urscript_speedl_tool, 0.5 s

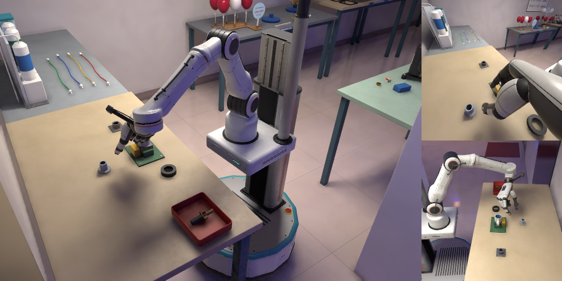R -321 755 1053, -54 84 8, 13 -1 99, 33, tips 21 29 177, 21 104 178, 9 63 102, -14 57 92, -31 57 82. Base. Camera 866, 1 57 82, 100 -1 0

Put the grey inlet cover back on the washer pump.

speedl(in_tool([0.006, -0.092, 0.056, -0.44, 0.50, 0.51]), a=5)
rq_move(193)
set_thumb([0.000, 0.000, 0.000])
set_index([0.000, 0.000, 0.000])
set_middle([-0.002, -0.001, 0.007])
set_ring([0.000, 0.000, 0.003])
set_little([-0.001, -0.001, 0.002])
set_base([0.000, 0.000, 0.000])
